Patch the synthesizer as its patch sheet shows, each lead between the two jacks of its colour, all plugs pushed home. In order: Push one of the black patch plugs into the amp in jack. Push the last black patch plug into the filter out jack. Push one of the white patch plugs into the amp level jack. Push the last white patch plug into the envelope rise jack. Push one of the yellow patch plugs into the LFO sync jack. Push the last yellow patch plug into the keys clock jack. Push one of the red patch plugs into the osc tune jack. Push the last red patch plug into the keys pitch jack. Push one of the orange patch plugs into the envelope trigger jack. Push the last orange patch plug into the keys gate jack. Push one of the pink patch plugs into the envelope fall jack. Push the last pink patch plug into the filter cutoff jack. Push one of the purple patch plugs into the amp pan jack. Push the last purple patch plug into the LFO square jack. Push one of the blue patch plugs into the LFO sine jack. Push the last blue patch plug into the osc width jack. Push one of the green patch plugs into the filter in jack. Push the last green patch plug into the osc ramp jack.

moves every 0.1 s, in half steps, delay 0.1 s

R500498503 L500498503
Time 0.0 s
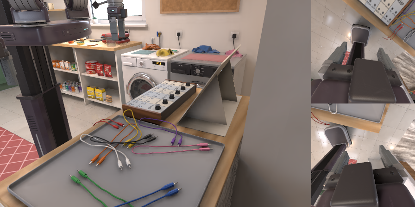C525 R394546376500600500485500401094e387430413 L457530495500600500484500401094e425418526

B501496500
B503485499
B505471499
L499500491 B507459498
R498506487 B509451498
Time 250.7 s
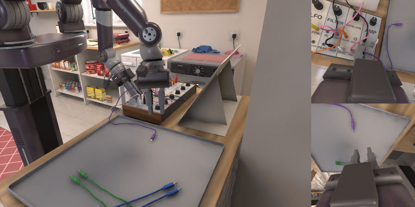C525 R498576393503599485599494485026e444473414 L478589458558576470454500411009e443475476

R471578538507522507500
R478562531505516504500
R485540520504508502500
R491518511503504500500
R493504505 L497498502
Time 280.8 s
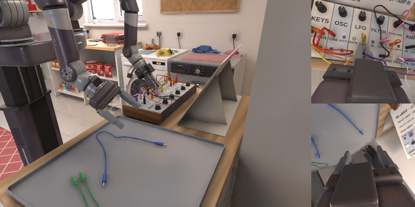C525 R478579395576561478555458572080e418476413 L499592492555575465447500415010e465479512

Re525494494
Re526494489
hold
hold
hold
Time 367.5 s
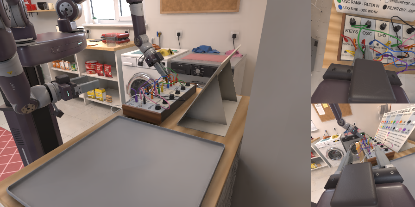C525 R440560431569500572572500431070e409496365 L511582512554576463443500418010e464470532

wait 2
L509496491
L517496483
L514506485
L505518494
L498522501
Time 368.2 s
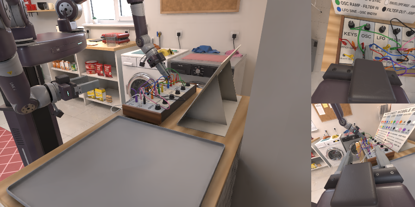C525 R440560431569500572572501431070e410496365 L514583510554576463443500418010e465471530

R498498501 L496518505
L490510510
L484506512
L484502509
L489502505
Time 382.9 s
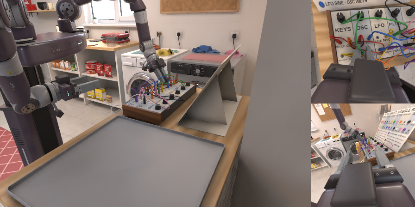C525 R440560431569500572572500431070e409496365 L510591511542576450423500436017e468480537

hold
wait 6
L498504501
L498508501
L498514501
L498516501
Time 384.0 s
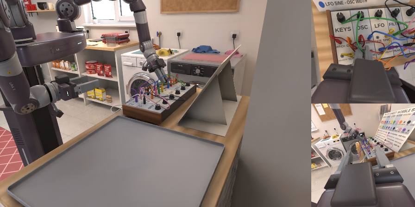C525 R439559431569500572572500431070e409496365 L510591511542576450423500436009e468480537

hold
L498510501
L498500501
L499494498
hold
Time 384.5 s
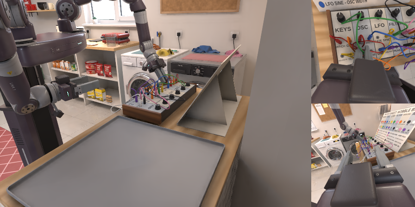C525 R440560431569500572572501431070e410497365 L510591511542576450423500436010e468480538

hold
hold
hold
L498502501
L498510501
hold
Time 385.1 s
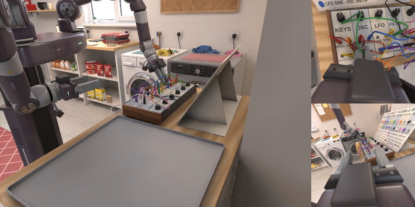C525 R440559431569500572572500431070e409496365 L510591511542576450423500436010e468480537

hold
L498506501
L500502500500500500510
L499500498500500500508
hold
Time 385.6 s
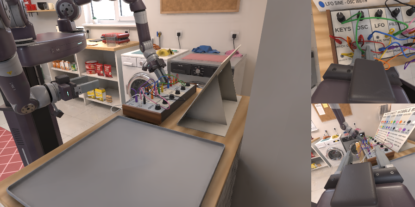C525 R440560431569500572572501431070e410496365 L510591511542576450423500436020e468480537

hold
L493494505
L486474518
L473452531501498502500
L457430536503492505500
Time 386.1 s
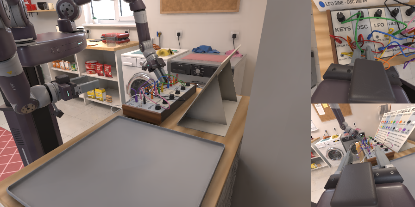C525 R440560431569500572572501431070e409496365 L509589512542576450424500436018e467478538

L443420531506482508540
L434418511511474512540
L430422488513470515540
L428426468513470518540
L428434458512472516540
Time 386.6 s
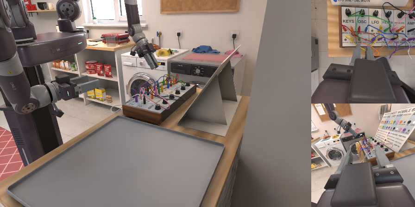C525 R440559431569500572572500431070e409496365 L495570517544582463436500423018e455455536

L440452461508480511540
L459468473503490508538
L479484488
hold
L497500502
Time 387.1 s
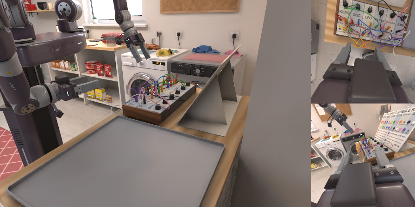C525 R440560431569500572572501431070e410496365 L483559509542588475448501415070e443440524

hold
hold
hold
hold
hold
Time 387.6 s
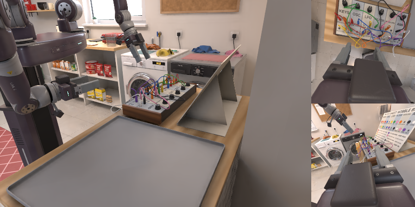C525 R440560431569500572572501431070e410496365 L483559509541588475448500415070e443440524

hold
hold
hold
hold
hold
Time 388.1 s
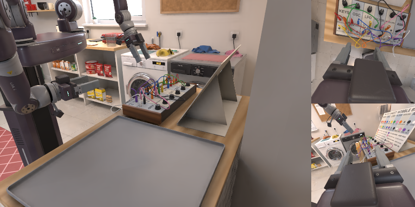C525 R440560431569500572572501431070e410496365 L483559509541588475448500415070e443440524

hold
hold
hold
hold
hold
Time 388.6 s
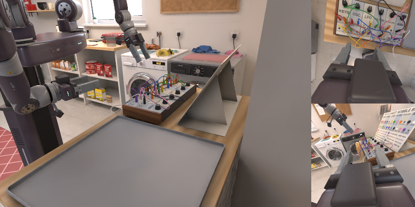C525 R440560431569500572572501431070e410496365 L483559509541588475448500415070e443440524

done
